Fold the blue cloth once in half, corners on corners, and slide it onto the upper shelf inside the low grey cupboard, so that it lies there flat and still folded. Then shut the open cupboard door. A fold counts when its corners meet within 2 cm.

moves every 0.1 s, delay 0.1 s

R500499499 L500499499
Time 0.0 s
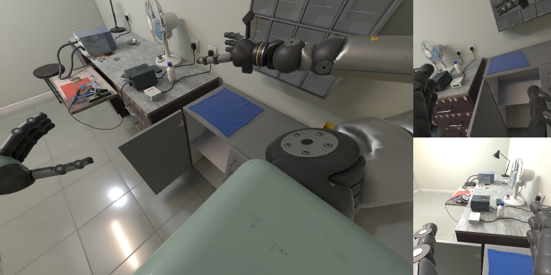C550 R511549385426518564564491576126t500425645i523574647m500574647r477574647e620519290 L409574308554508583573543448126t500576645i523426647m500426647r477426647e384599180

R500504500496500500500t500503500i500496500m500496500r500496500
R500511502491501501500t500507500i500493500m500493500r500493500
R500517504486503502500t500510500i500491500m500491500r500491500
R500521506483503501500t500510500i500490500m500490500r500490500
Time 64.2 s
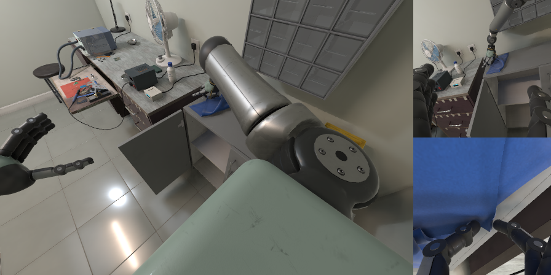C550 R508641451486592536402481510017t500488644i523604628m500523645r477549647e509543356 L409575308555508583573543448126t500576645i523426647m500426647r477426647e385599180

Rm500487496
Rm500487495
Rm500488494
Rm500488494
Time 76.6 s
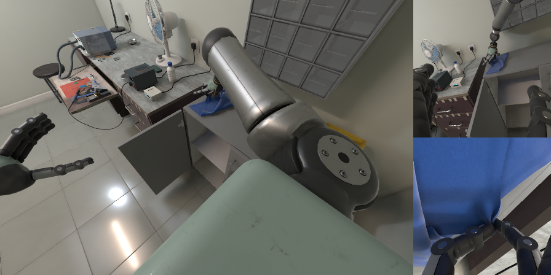C551 R509636447478590537403475504000t500507634i523604628m500518650r477549647e510537355 L409575308555509583573543448126t500576645i523426647m500426647r477426647e385599179

R487478476500484490500m500488496
R487484475499484491500
R487489476499483492500
R487493477500483493500
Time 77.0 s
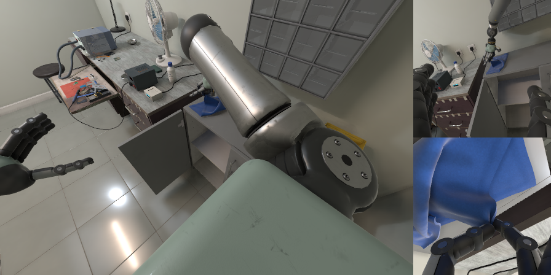C550 R503628438483593533402488481000t500507634i523604628m500518650r477549647e498530348 L409575308555508583573543448126t500576645i523426647m500426647r477426647e385599180

R486495477500483494500
R486496479500484495500
R489498482500486496500m500488496
R494499489500492498500
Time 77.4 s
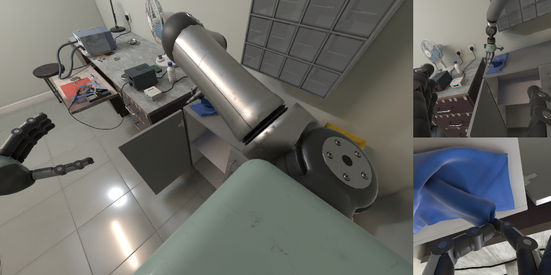C550 R497625428484594529410498457000t500507633i523604628m500518650r477549647e490529341 L409575308555508583573543448126t500576645i523426647m500426647r477426647e385599180

hold
hold
hold
hold
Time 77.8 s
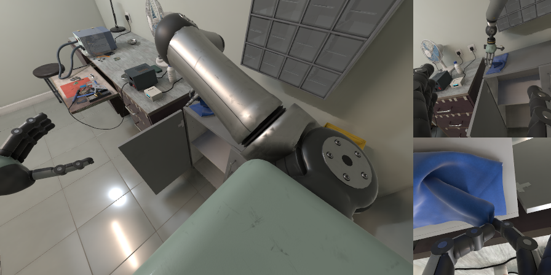C550 R496625426484595527413499451000t500507633i523604628m500518650r477549647e488529340 L409575308555508583573543448126t500576645i523426647m500426647r477426647e385599180

hold
R505489499501499500500
R511478498502497500500
R515470498502496500500
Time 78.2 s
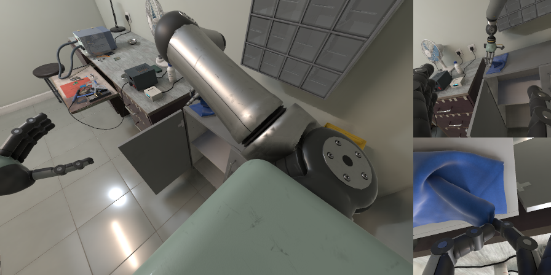C551 R498621425483594528414500449000t500507633i523604628m500518650r477549647e488526339 L409575308555508583573543448126t500576645i523426647m500426647r477426647e385599179

R517468497502496500500
R520468496502497501500
R522472493502498502500
R526482488502499502500
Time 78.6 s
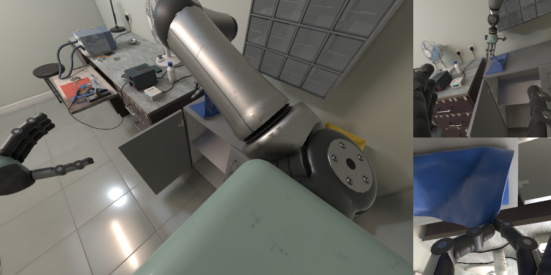C550 R504609424481593530416501445000t500507633i523604628m500518650r477549647e490520338 L409575308555508583573543448126t500576645i523426647m500426647r477426647e385599180

R528493485502500501500
R525507483
R522517483
R519520484
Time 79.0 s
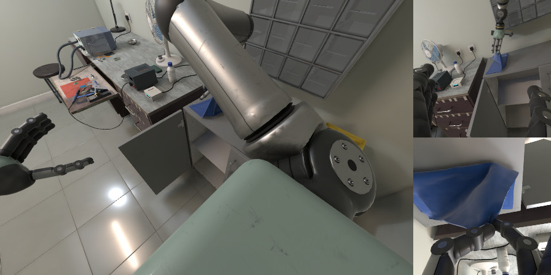C550 R516610417479592532417500445000t500507633i523604628m500518650r477549647e491518338 L409575308555508583573543448126t500576645i523426647m500426647r477426647e385599180

R516516487
R510510491
hold
hold
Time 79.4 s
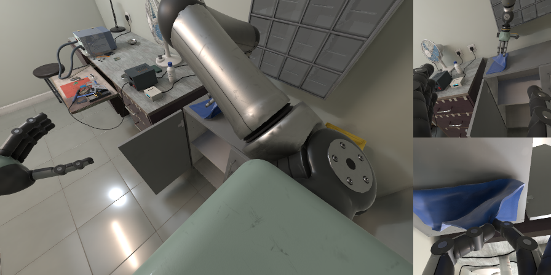C550 R520615414479592532417500445000t500507633i523604628m500518650r477549647e491520339 L409575308555508583573543448126t500576645i523426647m500426647r477426647e385599180

hold
hold
hold
hold
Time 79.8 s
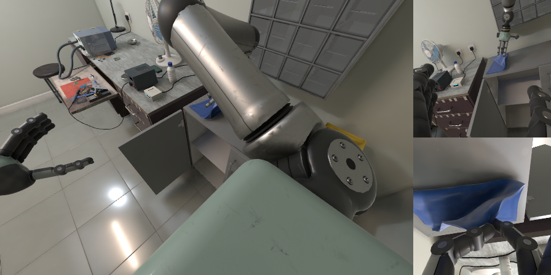C550 R520615414479593532417500445000t500507633i523604628m500518650r477549647e491520339 L409575308555508583573543448126t500576645i523426647m500426647r477426647e385599180

hold
hold
R491498502499500500500
R481497506498499500500
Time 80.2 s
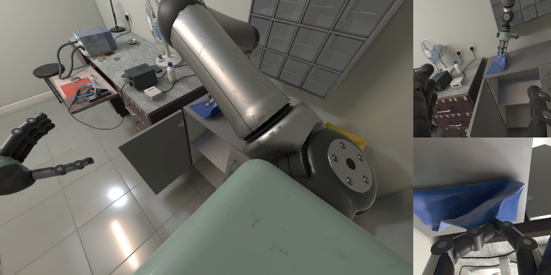C550 R520615414480593532416500445000t500507633i523604628m500518650r477549647e491520339 L409575308555508583573543448126t500576645i523426647m500426647r477426647e385599180

R474497508498499500500
R471499509497499500500
R471503510497498500500
R471508512497498499500
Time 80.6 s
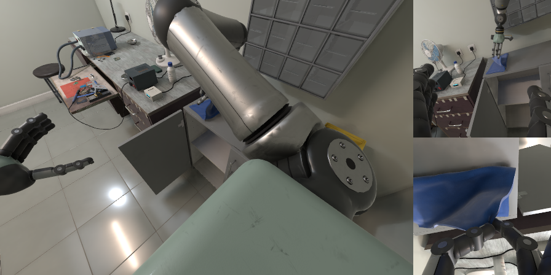C550 R508614418479594528417498444000t500508633i523604628m500518650r477549647e489520338 L409575308554508583574543448126t500576645i523426647m500426647r477426647e385599180

R475513512498499499500
R475516512498499500500
R478518513497499500500
R479519513497499500500
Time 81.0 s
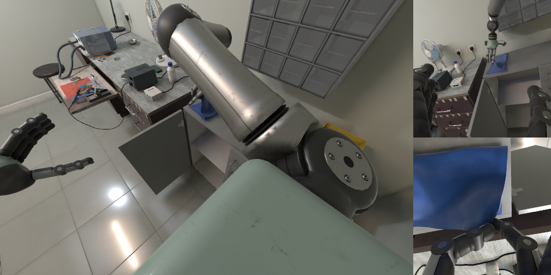C550 R497621423480595523418497442000t500508633i523604628m500518650r477549647e489525340 L409575308554508583574543448126t500576645i523426647m500426647r477426647e385599180

R483522513497499500500
R485522514497498500500
R488522513497498500500
R491521511497499500500
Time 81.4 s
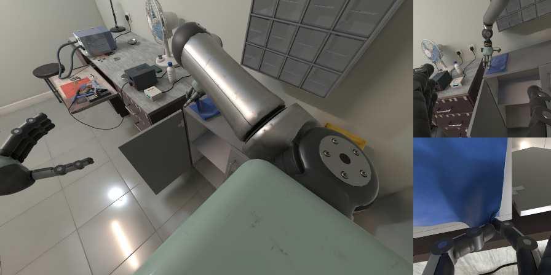C550 R489630430480596518420494441000t500508633i523604628m500518650r477549647e494534346 L409575308554508583574543448126t500576645i523426647m500426647r477426647e385599180

R493517509498499500500
R495512507498499501500
R497506503
R500501500500500500500
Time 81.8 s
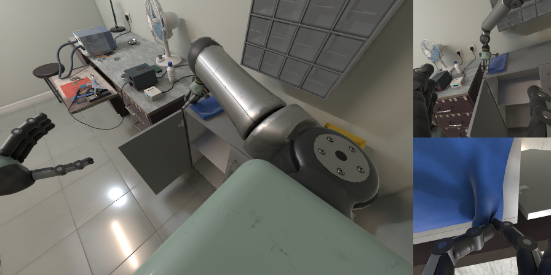C551 R486638434480597514420492440000t500508633i523604628m500518650r477549647e502542352 L409575308554508583573543448126t500576645i523426647m500426647r477426647e385599179

hold
hold
hold
hold
R501502499499501506500
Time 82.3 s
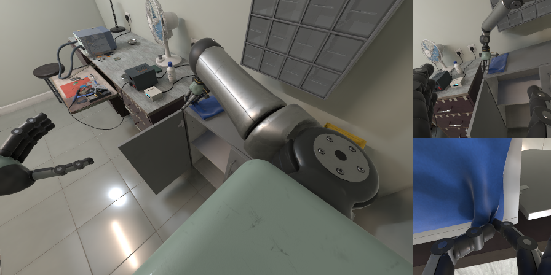C550 R486638434480597514420492440000t500508633i523604628m500518650r477549647e503543353 L409575308555508583573543448126t500576645i523426647m500426647r477426647e385599180

R501504500498501511500
R502506500498501514500
R502507500498501516500e526519511
R501507500497501515500
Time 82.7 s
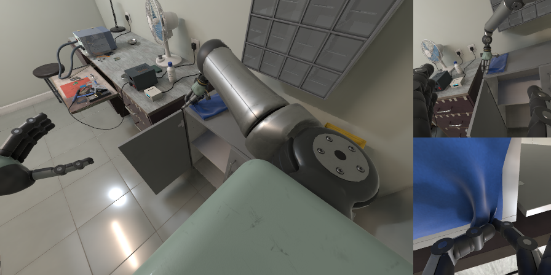C550 R486639434468594512421480441000t500508633i523604628m500518650r477549647e509545355 L409575308555508583573543448126t500576645i523426647m500426647r477426647e385599180

R501505499497501513500
R501501499499501508500
hold
hold
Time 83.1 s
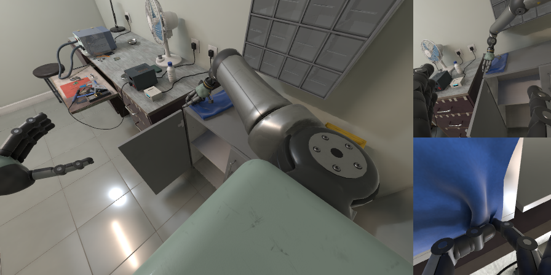C551 R486642434451587510425464444000t500508633i523604628m500518650r477549647e518551358 L409574308554509583573543448126t500576645i523426647m500426647r477426647e385599179

R500499498500500500500
hold
hold
Rt500500501m500492497
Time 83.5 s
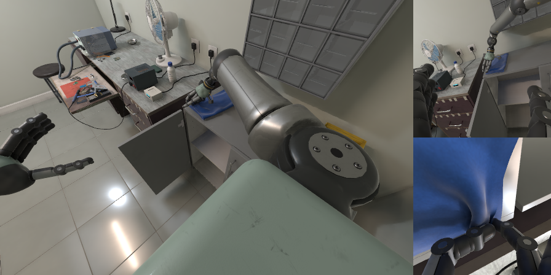C550 R486642434451587510425464444000t500508633i523604628m500518650r477549647e519551359 L409575308555508583573543448126t500576645i523426647m500426647r477426647e385599180

Rt500488509m500506499
hold
Rt500489508m500506499
Rm500506499
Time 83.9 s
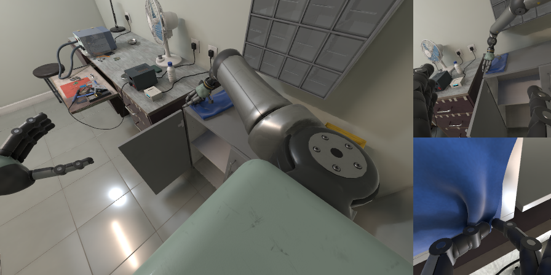C550 R486642434451587510425464444004t500500639i523604628m500522649r477549647e519551359 L409574308555508583573543448126t500576645i523426647m500426647r477426647e385599180

Rm500507499
Rm500508499
Rm500509499
Rm500509499
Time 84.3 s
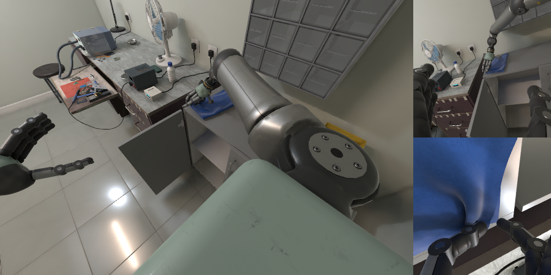C550 R486642435451587510425464444016t500498641i523604628m500531647r477549647e519551359 L409574308555508583573543448126t500576645i523426647m500426647r477426647e385599180

Rm500510499
Rm500509499
hold
Rm500503500
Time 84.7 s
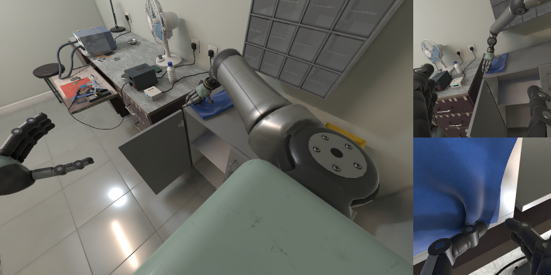C550 R486642435451587510425464444026t500498641i523604628m500541647r477549647e519551359 L409574308555508583573543448126t500576645i523426647m500426647r477426647e385599180

R500498498
R499493497501500496500
R498487496501500492500
R495486495502500488500
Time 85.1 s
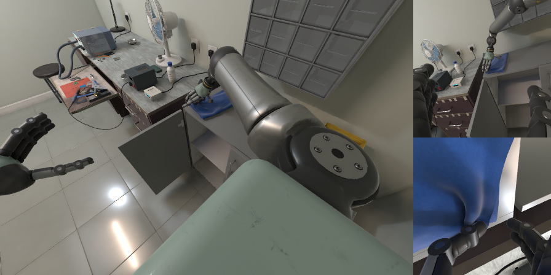C551 R486640434454588511424468443028t500497642i523604628m500543647r477549647e517550358 L409574308555509583573543448126t500576645i523426647m500426647r477426647e385599179

R495489495502499485500
R495491494502498484500
R496493494502498485500
R495493494502498485500
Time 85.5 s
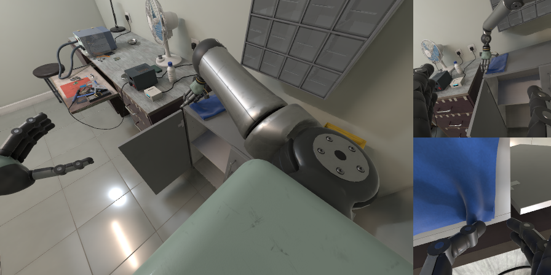C550 R484636433474596512420486441029t500496642i523604628m500543647r477549647e505544354 L409574308555508583573543448126t500576645i523426647m500426647r477426647e385599180

R496493495502498485500
R496493495502498486500
R497495495501499488500
R498497496501499493500
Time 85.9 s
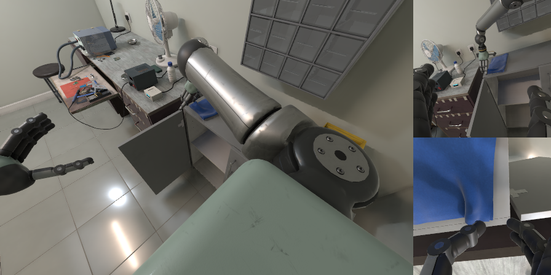C550 R483634431494599515421504439029t500496642i523604628m500543647r477549647e496542349 L409574308555508583573543448126t500576645i523426647m500426647r477426647e385599180

hold
R502499499500500500500
hold
hold
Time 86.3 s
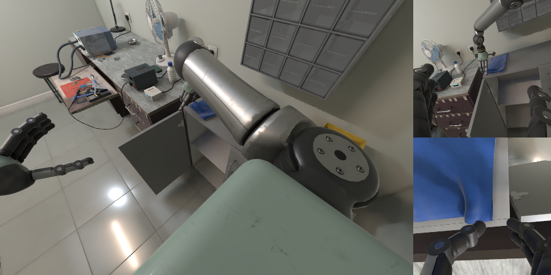C550 R482633431498599515421508439029t500496642i523604628m500543647r477549647e494543347 L409574308555508583573543448126t500576645i523426647m500426647r477426647e385599180

R499500497499501500500t500484503i500472517m500498500r500499500
R498500496497501499500t500476503i500465518m500495500r500495500
R497500495496501499500i500467514m500492500r500492500
R497500494496501500500i500479504m500489500r500490500
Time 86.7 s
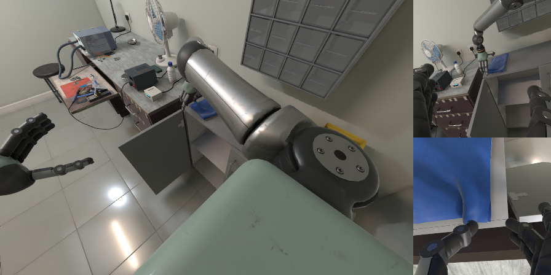C550 R482634430499599512421506439043t500478645i523572646m500539647r477545647e497544349 L409575308555508583573543448126t500576645i523426647m500426647r477426647e385599180

R497501494497502500500i500486501m500488500r500489500
R497500495497502499500i500488500m500495500r500488500
R498499496i500489500m500495500r500488500
Ri500489500r500495500
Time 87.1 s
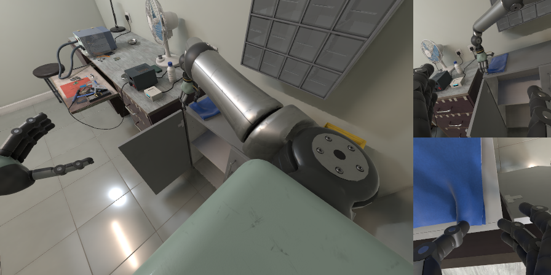C550 R480634428500600508419505441040t500473645i523557646m500530647r477533647e500545351 L409574308555508583573543448126t500576645i523426647m500426647r477426647e385599180

Ri500489500m500497500r500495500
Ri500489500
Ri500489500
Ri500488500
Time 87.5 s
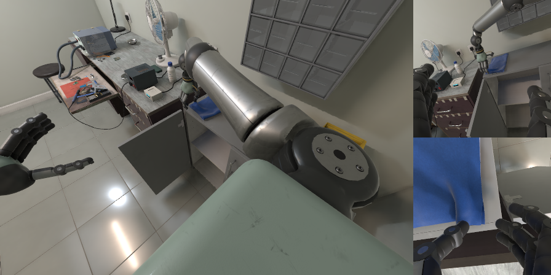C550 R480634428500600507419505441037t500472645i523544646m500527647r477527647e500545351 L409574308555508583573543448126t500576645i523426647m500426647r477426647e385599180

Ri500488500
Ri500488500
Rt500502499i500501500m500498499r500499499
Rt500499500i500495500m500499500r500500499
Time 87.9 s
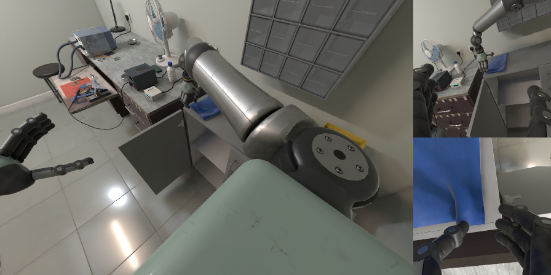C550 R480634428500600507419504441036t500473645i523530646m500526647r477526647e500545351 L409574308555508583573543448126t500576645i523426647m500426647r477426647e385599180

R502499497t500499500m500501500
Rm500501500r500501500
hold
hold
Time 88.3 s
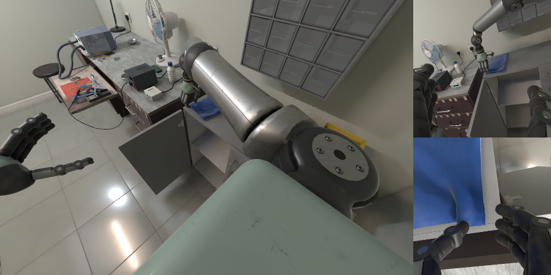C550 R480634428500600507419504441037t500472645i523527646m500526646r477526646e500545351 L409574308555508583573543448126t500576645i523426647m500426647r477426647e385599180

R500504497499500501500
R500509497
R502511498
R502509499
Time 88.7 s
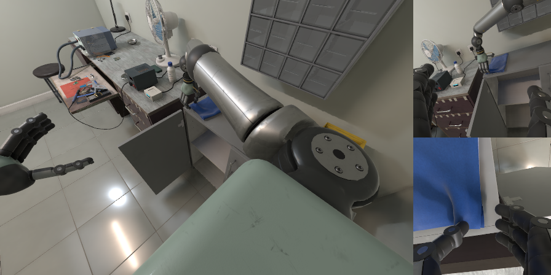C550 R480637428499600506419503441037t500472645i523527646m500527646r477526646e501546352 L409574308555508583573543448126t500576645i523426647m500426647r477426647e385599180

R503506500
R504504501
R505502501
R505501500
